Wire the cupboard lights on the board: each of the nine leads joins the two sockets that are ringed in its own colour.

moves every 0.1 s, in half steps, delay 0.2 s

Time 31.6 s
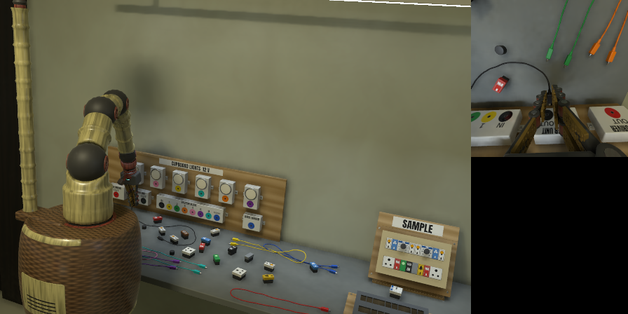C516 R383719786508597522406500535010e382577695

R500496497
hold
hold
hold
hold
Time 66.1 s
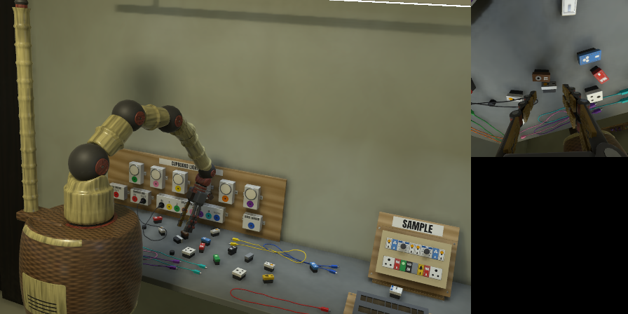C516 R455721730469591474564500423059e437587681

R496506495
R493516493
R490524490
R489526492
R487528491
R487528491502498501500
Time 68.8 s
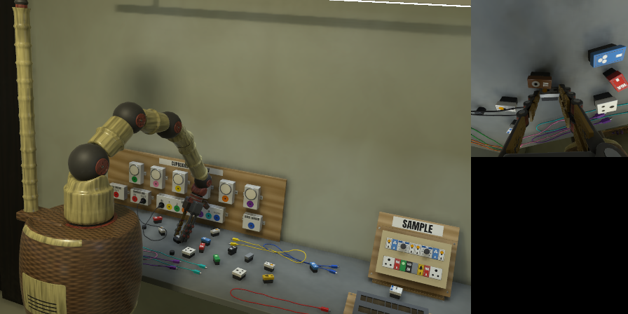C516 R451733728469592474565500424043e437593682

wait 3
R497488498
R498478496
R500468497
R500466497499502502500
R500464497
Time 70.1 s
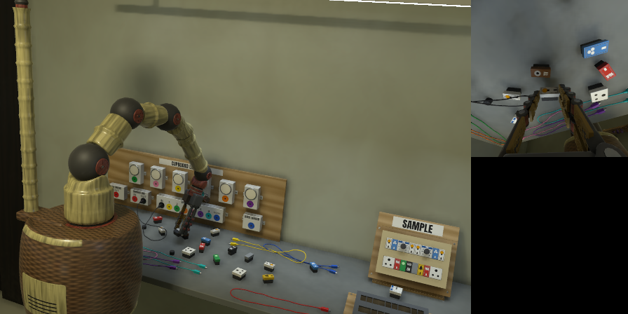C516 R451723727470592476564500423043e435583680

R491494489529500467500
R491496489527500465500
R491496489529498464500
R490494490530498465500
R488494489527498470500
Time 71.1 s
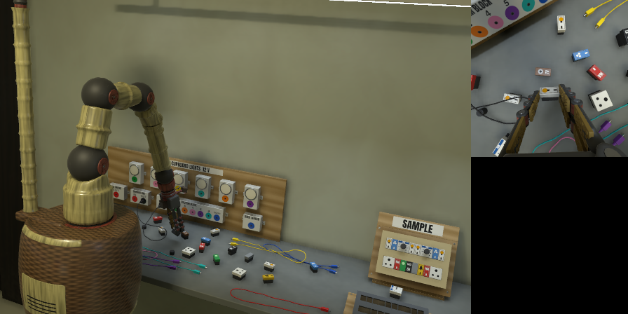C516 R446721723522596520566501425043e411565658

R500498493509500487500
R499498492509500487500e485514487
R497496493512500487500e489502502
R496496492513500485500
R496498492513500485500
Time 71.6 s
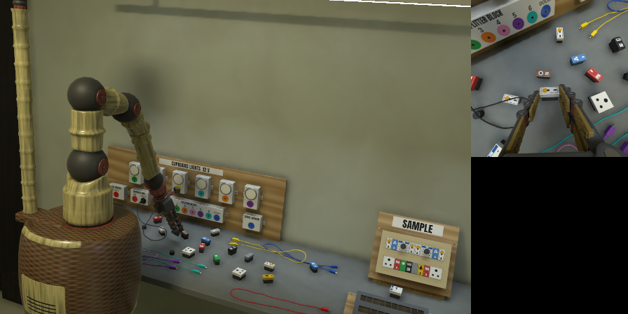C516 R445721722534589530566500425043e404572645

R495494494513500485500
R497496493514500483500
R496496492521498478500
R494500491524498473500
R491508491521500478500
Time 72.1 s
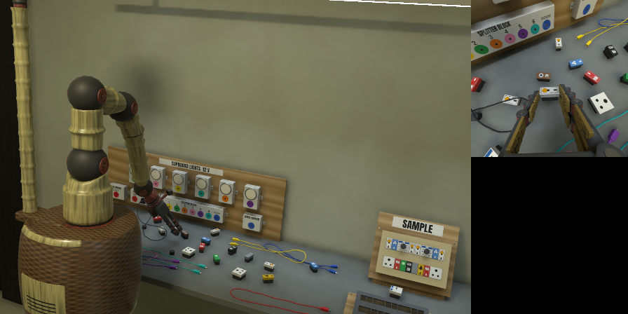C516 R443720721546580540566499425043e400572647

R495516494513500485500
R498522496e500532534
R502526494
R502526497
R501526496
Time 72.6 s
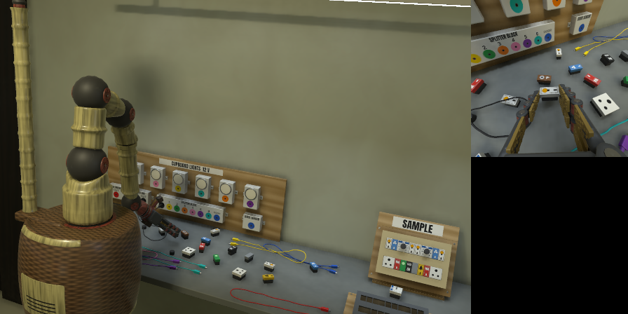C516 R442724720557565551567500426043e397579653

R499520494
R500514497
R500508497
hold
hold
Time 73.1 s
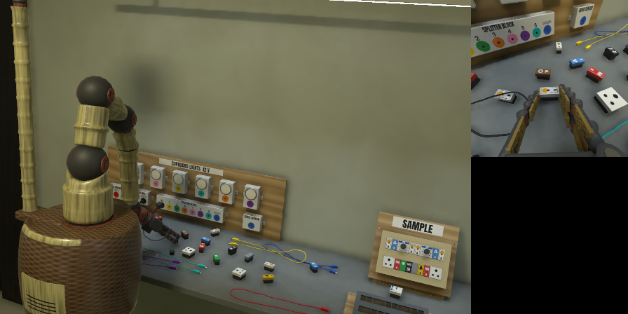C516 R442730719557565551567500426043e398585656

hold
hold
hold
R504496498
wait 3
R500498497502500501515
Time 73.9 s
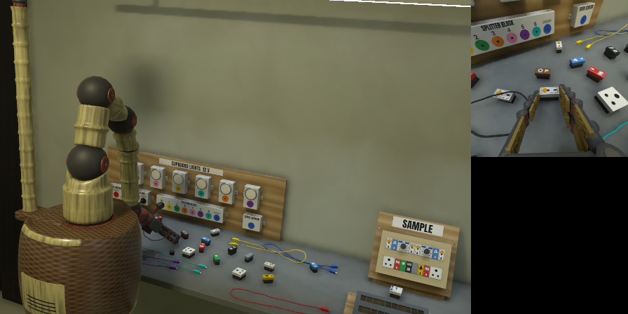C516 R442731719557565551567500426043e398586656

hold
R502496497
Re506496539
Re505496541
Re502498531
hold
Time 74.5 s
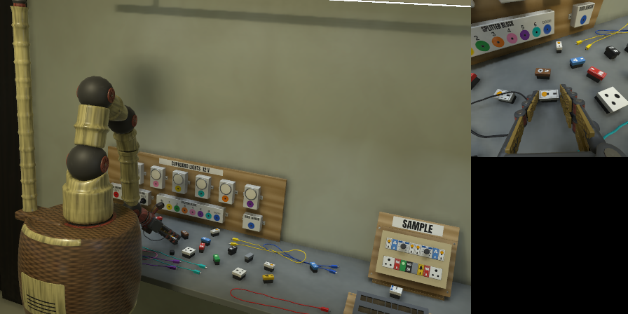C516 R442731719556565551567500426052e398585657

hold
hold
hold
hold
hold
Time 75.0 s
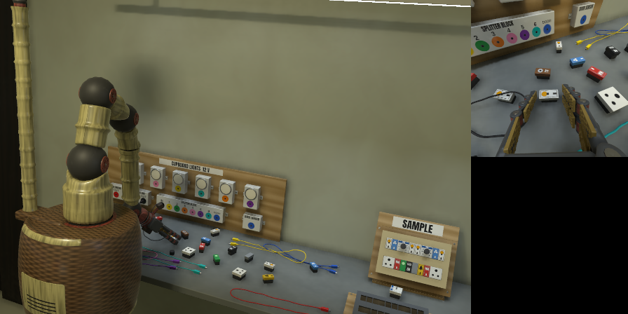C516 R442731719556565551567500426058e399585660

R493488490
R484476481501500498500
R478462476
R479452478
R484442484
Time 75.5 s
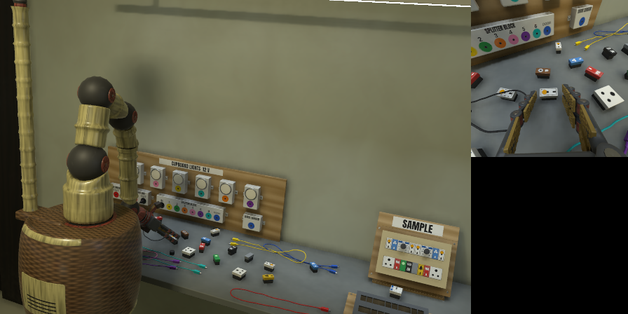C516 R440728717557564551567500426058e398583659

R491436489
R496432495
R501432498
R503440500
R503452500
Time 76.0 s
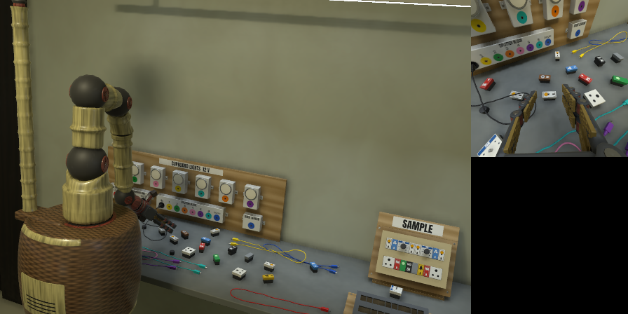C516 R436713714557564552567500426058e394569653

R503470500
hold
hold
hold
hold
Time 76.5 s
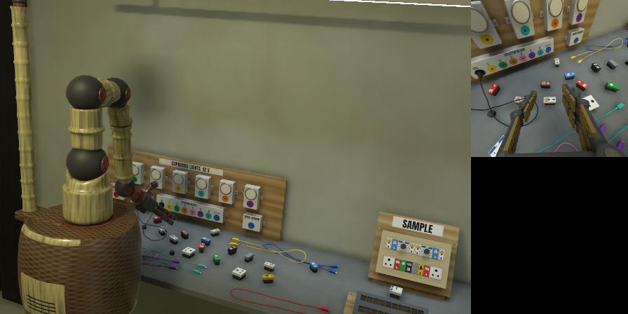C516 R436705714557564551567500426058e394560649

R501496496
hold
hold
R478498516496510502475
R454498536493522507500
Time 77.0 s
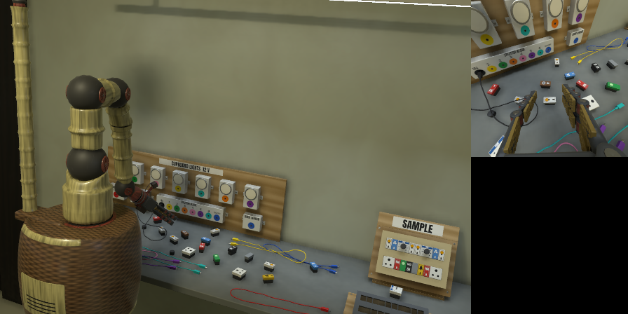C516 R436705714557564551567500426058e394560649

R439498550489538515500
R439500547488548521500
R441498544488552526500
R449498540489554532500
R454498536490558537500
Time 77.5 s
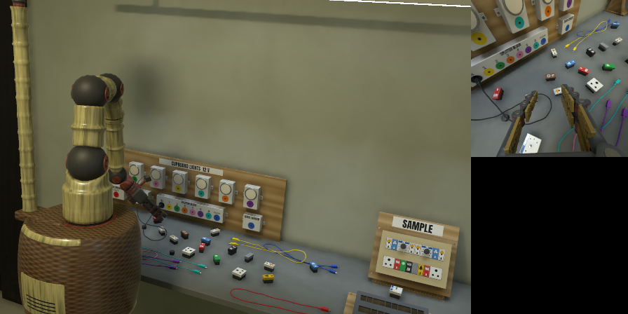C516 R424705724561574528543499410051e385558662

R455500534494562545500
R455502534499564549500
R455504532506566554500
R455508529512570555500
R453506528520572554500
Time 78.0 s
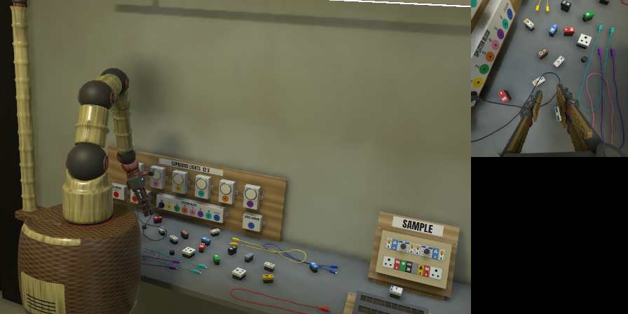C516 R411707734536593496489500401033e386554677

R452506525524572549500
R451504524528572540500
R446504523528572533500
R444500523524574522500
R442498525518574513500
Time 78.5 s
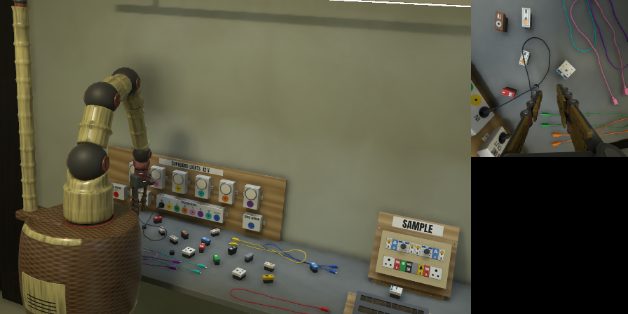C516 R397709741494600507431501427033e396553678

R448498524513564507500
R458498521508550503500
R464496519502540501500
R468496517499538502500
R467496518502538501500
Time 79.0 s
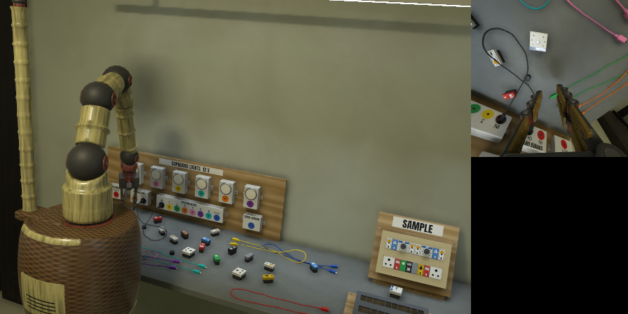C516 R384710748495597523403501475033e388552678

R466496517502536501500
R464496516500536500500
R464494519500538500500
R452496525500550500500
R438498539502562501500
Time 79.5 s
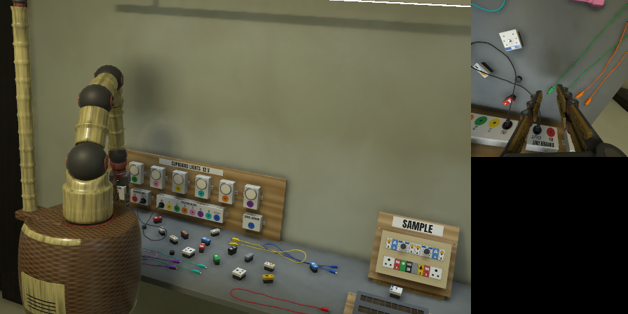C516 R374710753503597523400501508033e379552682

R422502550501570498500
R416506555501572498500
R417512556502564501500
R425522552502550501500
R446532537502530501500
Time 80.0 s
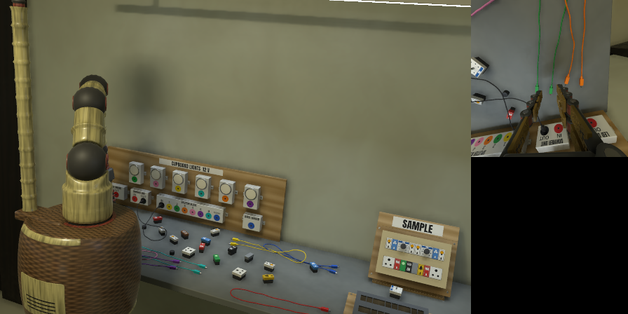C516 R355711766516597518421501561033e364563685

R468536521
R486526505
hold
hold
hold
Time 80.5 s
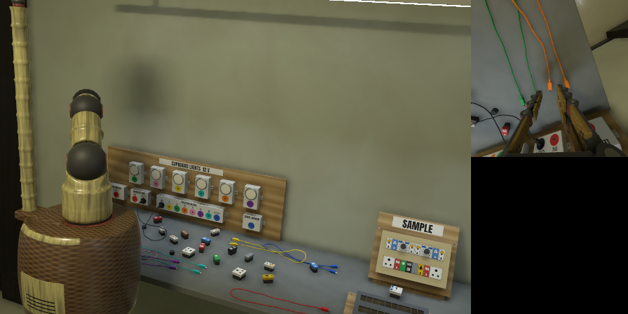C516 R345720773519597515434501575033e356578690

hold
hold
R503520500500500500489
R504544498
R505562496500498500500
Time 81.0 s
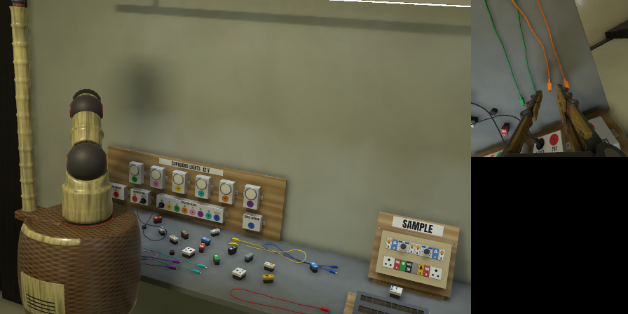C516 R345720773518597516433501574033e356578690

R503558500
R502546497502498501500
R501530496
R501512496
R501504496503500500500
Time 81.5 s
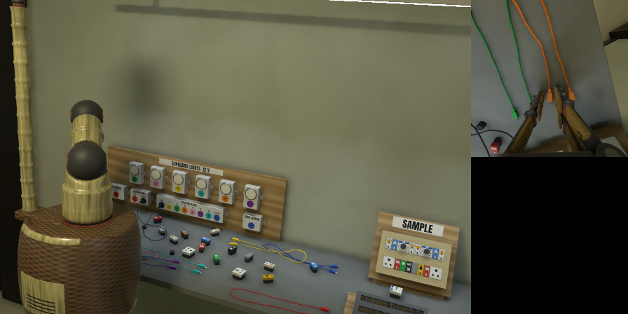C516 R345734773518597515432501574022e355589693

R502504494
R502504494500500500478
hold
hold
hold
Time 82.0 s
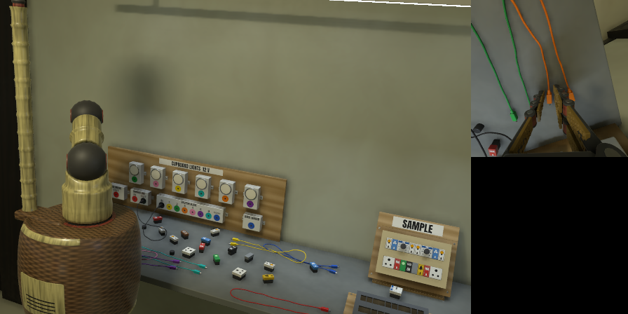C516 R345735774517597517433499574022e355590693

hold
hold
hold
hold
hold
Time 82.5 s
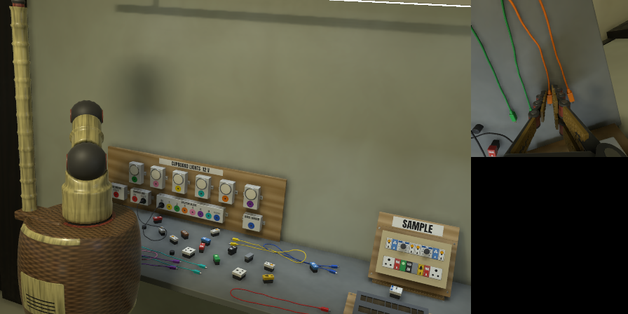C516 R345735774517597517433499574011e355590693

hold
hold
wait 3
R500474493
R495442489500500500500
R484406481502496501500
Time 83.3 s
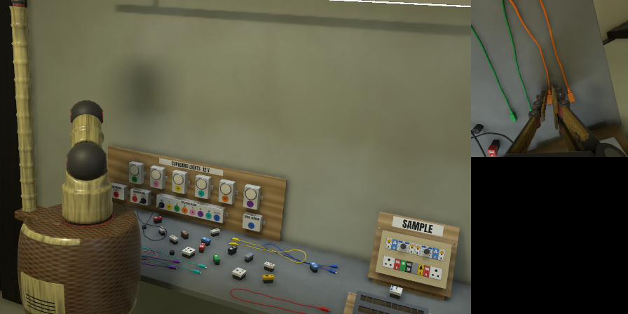C516 R345735774517597517433499574010e355590693

R476390461500488500500
R467384447498480499500
R460388436498474499500
R454396430498470499500
R453398429498466499500
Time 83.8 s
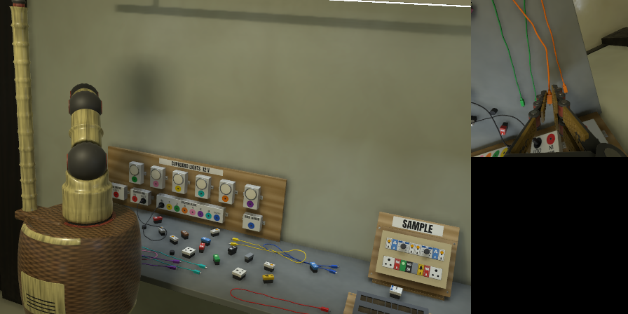C516 R340714767516597519427498568010e354569685

R455396433497466498500
R456388441496468499500
R463380459497474500500
R469374478497480500500
R477370498
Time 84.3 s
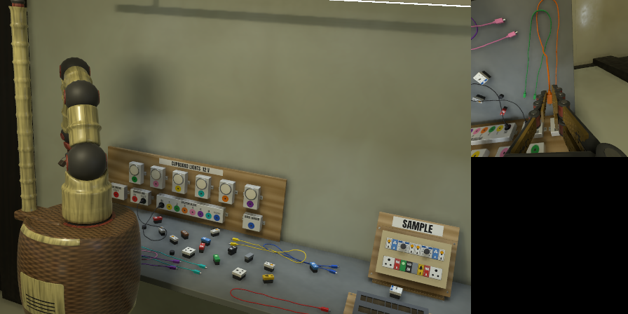C516 R328687750511597523410499544010e352544667

R482370514498496499500
R489370529
R496372539
R501374550
R506378556
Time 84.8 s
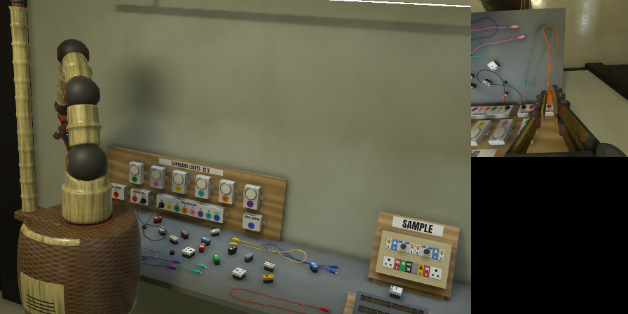C516 R322654750509597523407500536010e356529656

R511382560
R514382559
R515380555
R516376546
R520374534
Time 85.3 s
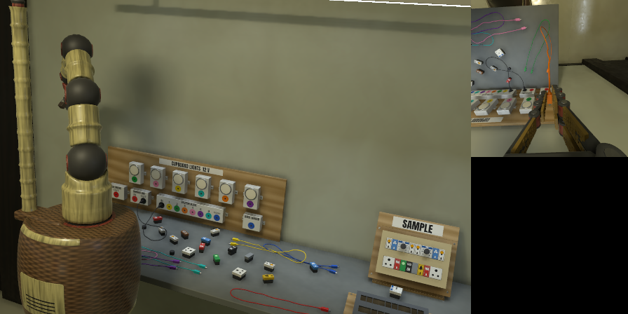C516 R324623765509597522407500536010e359525657

R521372522
R525370510
R526370499
R527370487
R529372477
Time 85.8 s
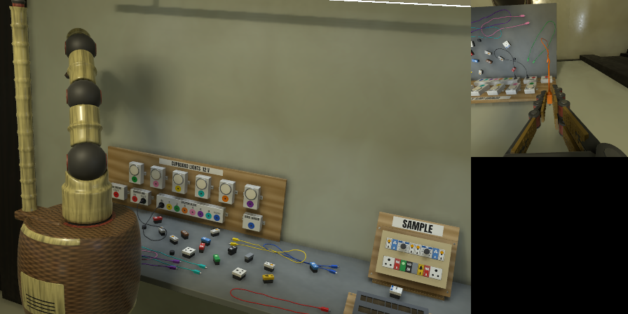C516 R328591774508597523407500536010e361524660

R530374465
R530378458
R529382449
R530388445
R528402444e501506506
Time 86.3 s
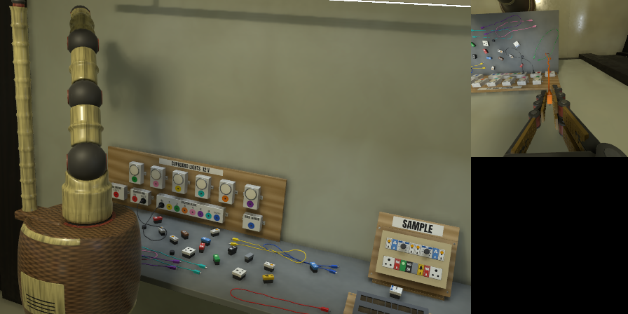C516 R336558769508597523406500535010e365519656

R525418449e500508507
R519438457
R515450466
R508474479
hold
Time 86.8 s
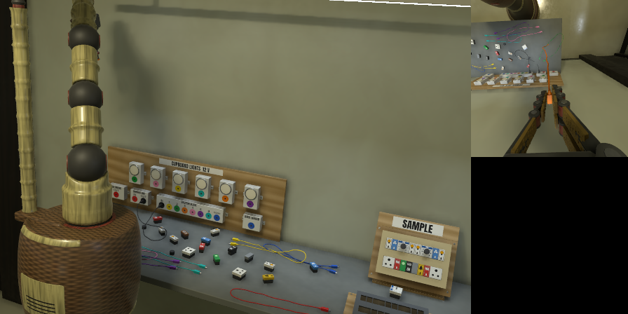C516 R342534756508597524406499535010e367516652

hold
hold
hold
R503496492
R504496491
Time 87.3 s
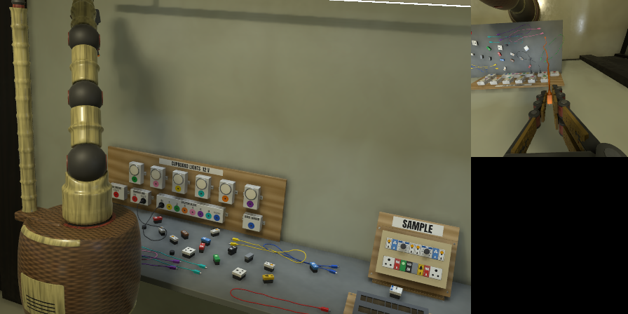C516 R343532754509597523407500536010e367516651

R505496489
hold
hold
hold
hold
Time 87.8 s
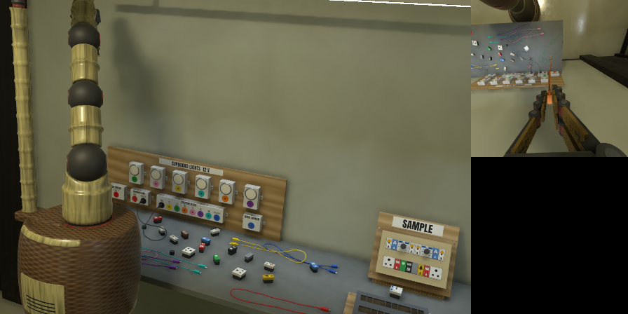C516 R343531753509597523407500536010e368515650

hold
hold
hold
hold
hold
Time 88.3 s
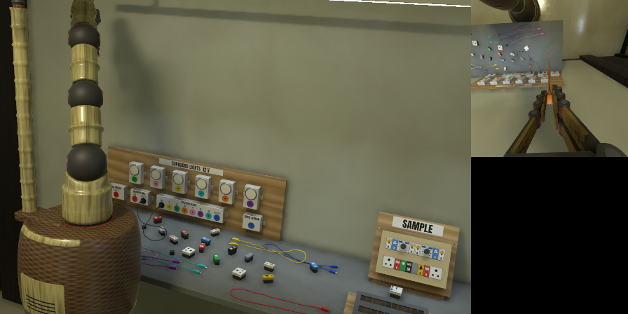C516 R343531753509597523407500536010e368515650

hold
hold
hold
hold
hold
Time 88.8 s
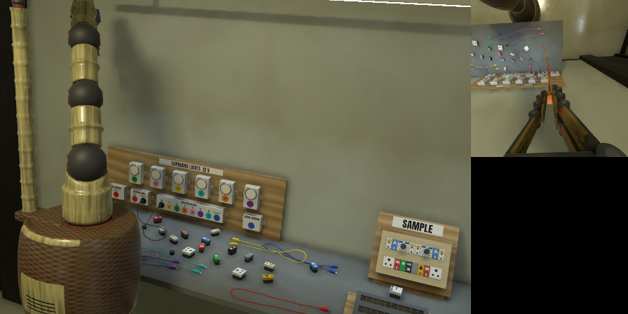C516 R343531753509597523407500536010e368515650

hold
hold
hold
hold
hold
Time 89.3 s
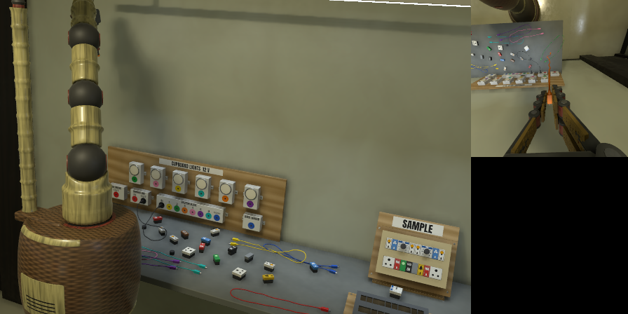C516 R343531753509597523407500536010e368515650

hold
hold
hold
hold
hold
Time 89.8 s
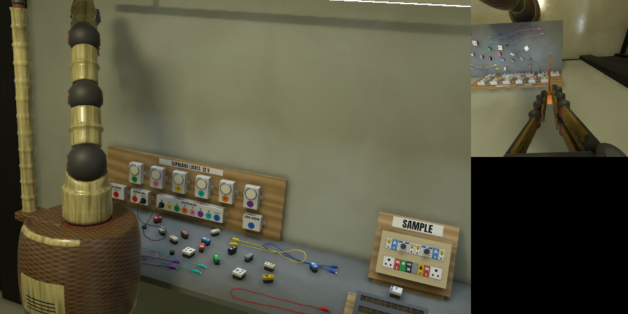C516 R343531753509597523407500536010e368515650

hold
hold
hold
hold
hold
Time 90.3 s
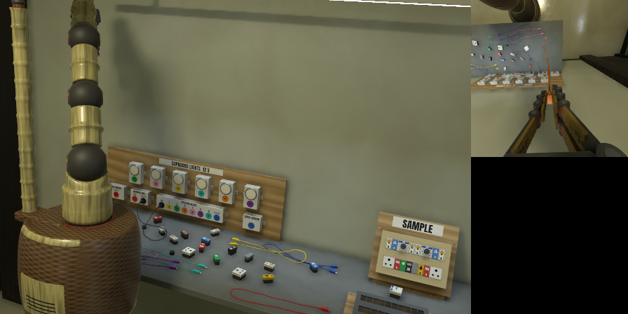C516 R343531753509597523407500536010e368515650

hold
hold
hold
hold
hold
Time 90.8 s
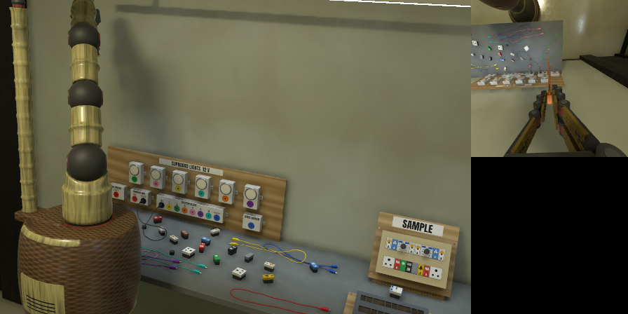C516 R343531753509597523407500536010e368515650

hold
hold
hold
hold
hold
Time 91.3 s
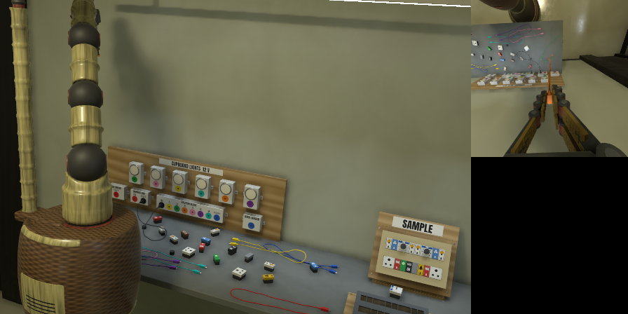C516 R343531753509597523407500536010e368515650

hold
hold
hold
hold
hold
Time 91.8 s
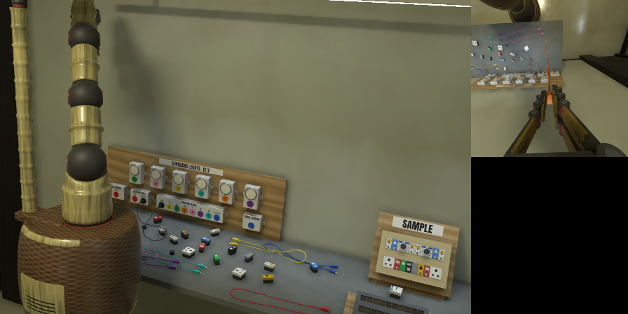C516 R343531753509597523407500536010e368515650

R504496491
R519496474
R542500456
R571512443
R591530442
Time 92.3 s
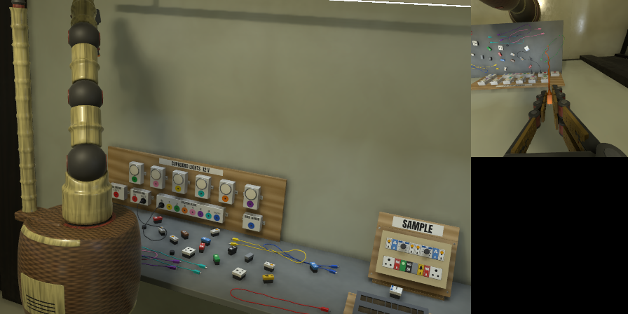C516 R344532752509597523407500536010e369513648

R597556464
R595576492
R587592513
R578596525
R576594528
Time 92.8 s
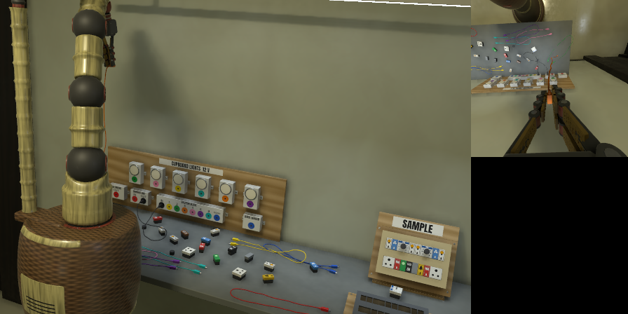C516 R366543742508597524406499535010e380504628

R576590528
R575592527500500500500
R573594528
R572598530
R571598529
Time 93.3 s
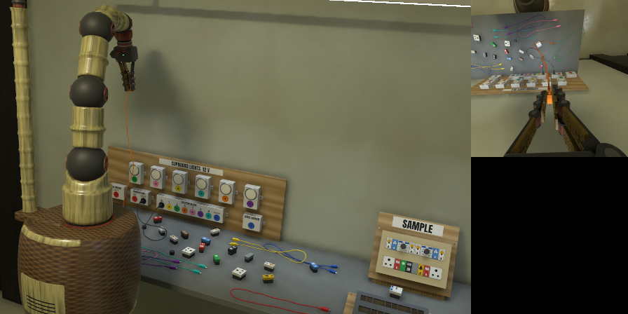C516 R386569751508597522407500536010e385506630

R571598524
R572600520
R574598514
R573600508
R574600504
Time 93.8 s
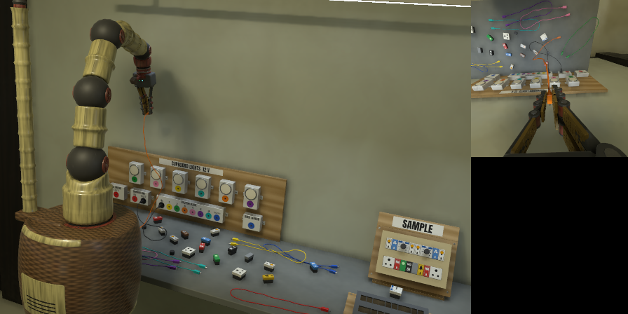C516 R405596759508597522407500536010e391511640

R573602501
R574602497
R573600491
R572600485
R573600481
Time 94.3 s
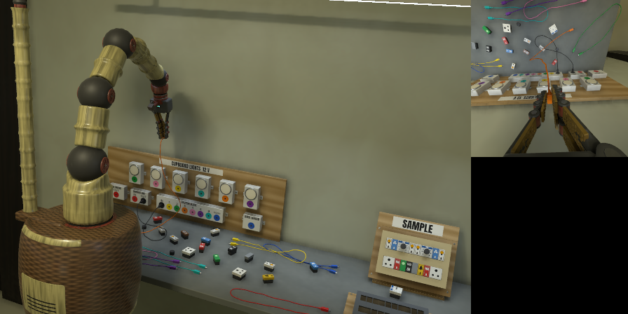C516 R424624761508597522407500536010e399518649

R575598478
R578598475
R580594471
R581592467
R583586464
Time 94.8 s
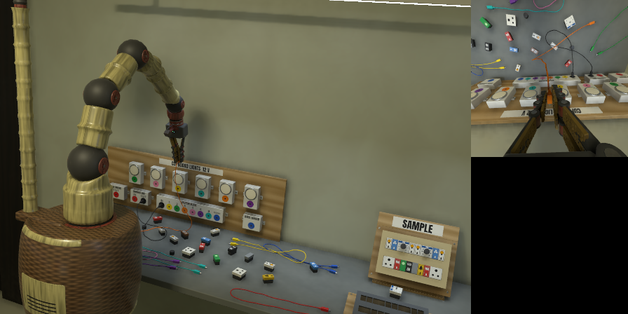C516 R444651757508597522407500536010e409527657

R586580459
R591572452
R596564446
R597556447
R597552454
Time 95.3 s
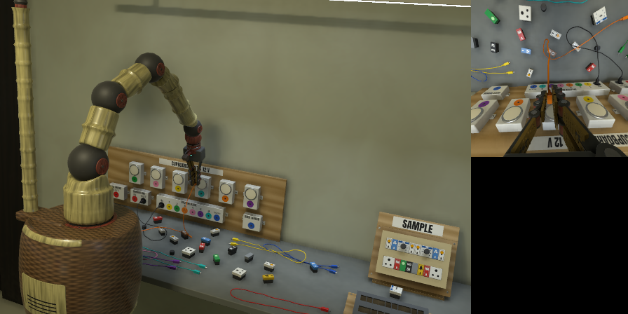C516 R466674747508597522407499536010e423538661

R587548479
R570544506
R547532527
R527522532
R509506521
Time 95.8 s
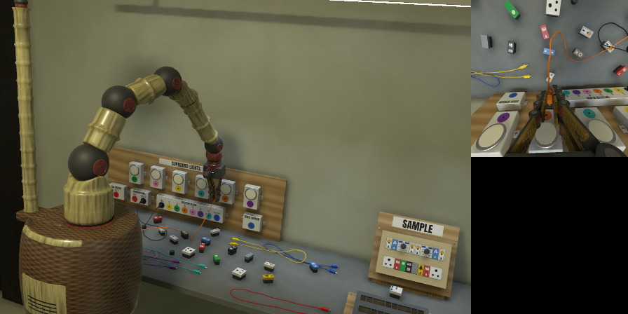C516 R490688740508597522407499536010e438549662

hold
hold
hold
hold
R499498502
